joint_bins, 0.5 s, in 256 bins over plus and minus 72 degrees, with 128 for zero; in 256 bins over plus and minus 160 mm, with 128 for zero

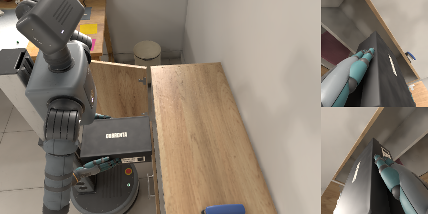R joints -16 40 -96 77 -122 -78 -127, 70 -50 726, 27 96 -5, 95 -28 -16, 30, tips 55 104 74, 27 144 97, 4 154 101, -17 145 98, -40 124 84. L joints -38 37 -58 76 30 66 69, 70 57 726, 27 -96 -4, -95 -28 16, 29, tips 56 -104 75, 27 -143 97, 5 -153 102, -18 -143 99, -40 -123 85. Torso joints 709. Camera 293 -569 1714, 7 60 -79, 99 -10 1

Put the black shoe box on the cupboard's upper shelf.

128 127 128 125 128 127 129 40 128 128 128 128 128 128 128 129 127 127 128 127 128 128 128 129 127 127 125 128 129 129 40 128 128 128 128 128 128 127 128 128 128 126 127 128 128 128 92
